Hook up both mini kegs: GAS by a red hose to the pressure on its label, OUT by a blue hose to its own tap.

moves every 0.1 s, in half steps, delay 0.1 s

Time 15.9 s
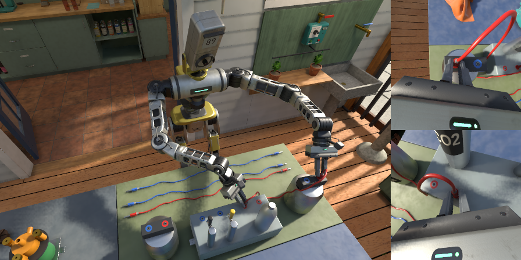C547 R551729354551576459436502423014e460691410 L630701373502576435400501498014e622673479

R500494500
hold
hold
R500494500500500500516 L500496500498500499516
hold
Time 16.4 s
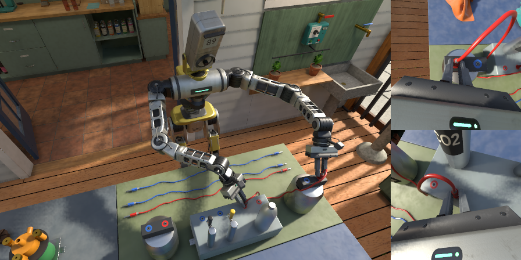C547 R551729354551576459436502424023e460691410 L630701373502576435400501498025e622673479

hold
hold
R492500504500500500504 L501498508502500501504
R480490512 L499488523
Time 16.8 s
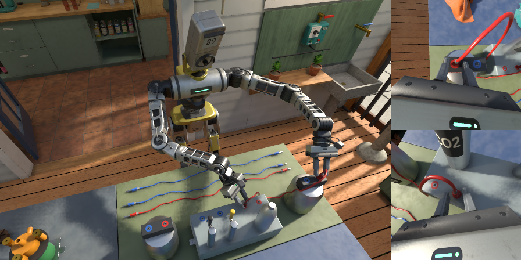C547 R551728355551576459436502424034e459690410 L630701373502576436400501498034e622672479

R456482518e445494494 L496478539504502495500e516484531
R428478521 L494478555512508492500
R404482519504494511500 L490488562523516485500
R386492514507484532500 L488502561532524477500
